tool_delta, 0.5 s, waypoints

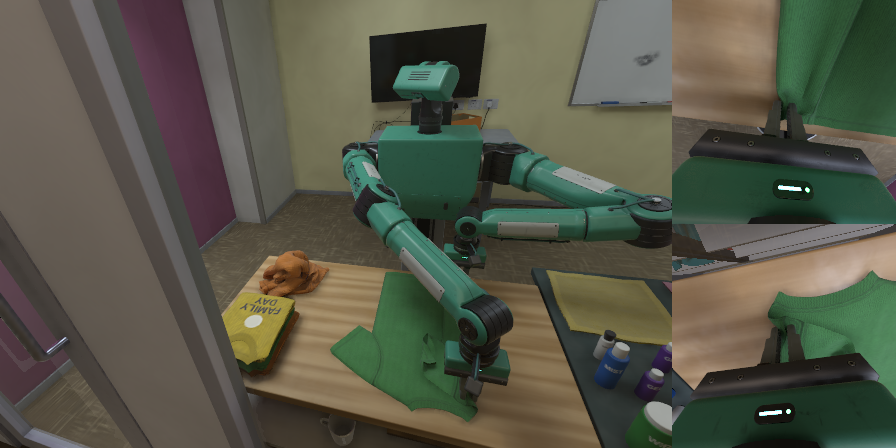R 231 642 409, 0 100 0, -96 0 28, 11. L 333 642 762, -1 100 0, -96 -1 28, 10. Base. Camera 1458, -3 48 88, 100 7 0

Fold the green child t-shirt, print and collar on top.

R500506504500499500497 L500506502501499500497 B500500500
